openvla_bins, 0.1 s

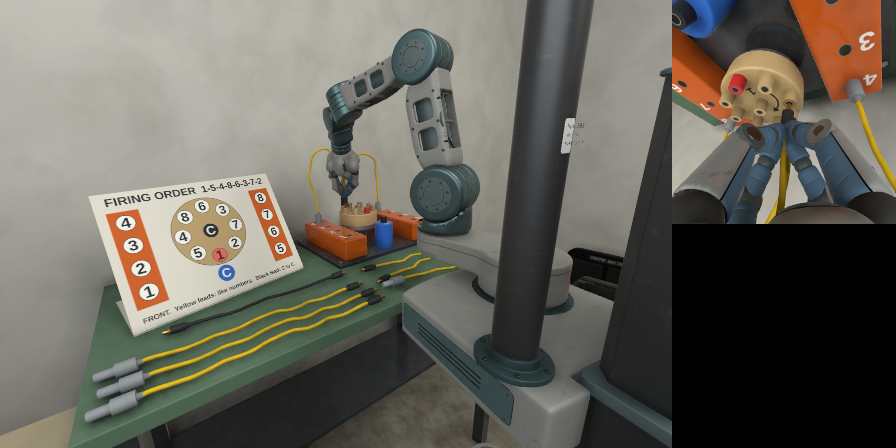R 32 -114 1012, 10 68 73, -79 -40 47, 2, tips 0 -7 160, 11 0 160, 0 14 157, -13 0 159. Base. Camera 355, -5 -96 -27

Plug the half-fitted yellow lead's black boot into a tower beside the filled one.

128 131 129 128 128 128 0 128 129 127 127 128 127 128 126 127 129 128 127 128 128 128
